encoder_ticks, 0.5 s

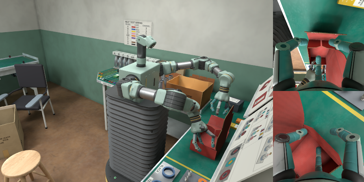R joints 102 19 -122 113 -152 97 70, 543 -135 68, 53 -27 -81, -85 -13 -51, 72, tips 0 -43 145, 38 22 145, -39 22 146. L joints 102 40 -105 90 -96 86 50, 544 182 136, -1 -25 -97, 88 46 -12, 63, tips 0 39 141, 35 -20 142, -34 -20 141. Torso joints 279. Base. Camera 650 -1070 801, -48 77 -41, 85 53 1
3206,2266,658,3339,319,3149,2845,72,0,-43,145,38,22,145,-39,22,146,3204,2500,858,3072,955,3025,2615,63,0,39,141,35,-20,142,-34,-20,141,279,0,0,2048

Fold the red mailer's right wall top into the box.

3098,2387,877,3214,568,3108,2874,53,0,-34,135,28,17,134,-30,18,136,3204,2500,858,3073,955,3025,2616,63,0,39,141,35,-20,142,-35,-19,141,279,0,0,2048
